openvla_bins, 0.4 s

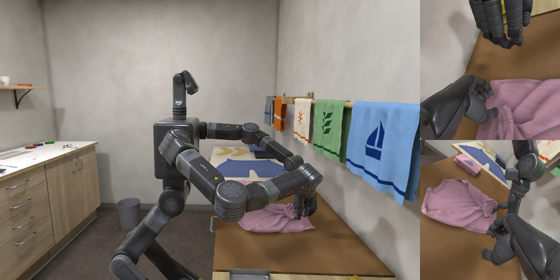R 352 293 1002, 2 98 21, 25 -21 95, 33, tips 15 23 124, 21 70 125, 4 72 125, -13 72 121, -28 74 109. L 418 328 1155, -14 93 34, -65 -35 68, 30, tips 15 -25 124, 21 -69 125, 4 -70 125, -12 -70 121, -28 -72 109. Base. Camera 1390, -1 -98 -18

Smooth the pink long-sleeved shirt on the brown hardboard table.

135 130 130 129 129 128 88 127 125 128 128 130 128 128 128 128 128 128 128 128 128 128 121 107 129 120 144 126 93 128 128 128 128 128 128 128 128 128 128 128 128 128 128 128 128 128 128
